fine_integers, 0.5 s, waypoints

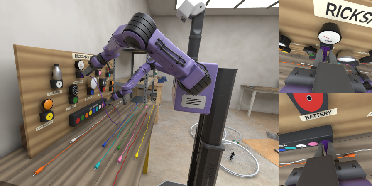R 642 -200 86, 77 -1 -64, -2 -100 -1, 19. L 655 90 352, 77 -2 -64, -2 -100 0, 22. Base. Camera 192 827 435, 17 -96 -22, -98 -19 6
64173,-20009,8573,28429,-305,13286,1875,65494,8992,35233,28366,-313,13306,2176,0,0,0

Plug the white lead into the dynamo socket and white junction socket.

57997,-20325,13848,28046,-1623,13089,1875,57560,9357,36939,28643,727,13416,1876,0,0,0
